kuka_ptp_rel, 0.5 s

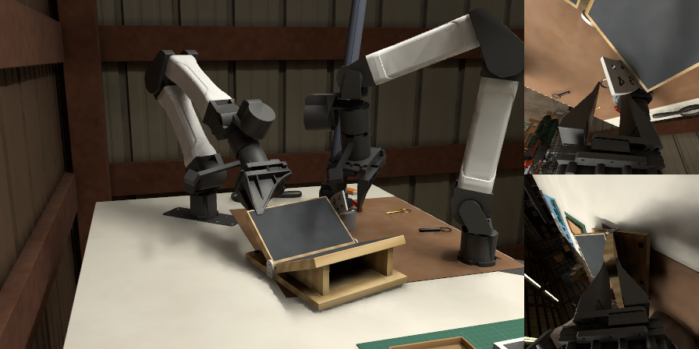R joints 68 -37 159 6 100 -83, 235 -67 89, 46 65 -60, -34 -50 -80, 15. L joints 84 -7 119 69 73 -102, 76 59 80, -29 -1 -96, -10 -99 4, 38. Camera 1020 347 371, -87 -44 -23, -45 89 -1

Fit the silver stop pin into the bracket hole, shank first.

R: GRIP(4.6)
L: PTP_REL {A1 12.38, A2 -2.34, A3 4.03, A4 -2.35, A5 12.66, A6 3.61}
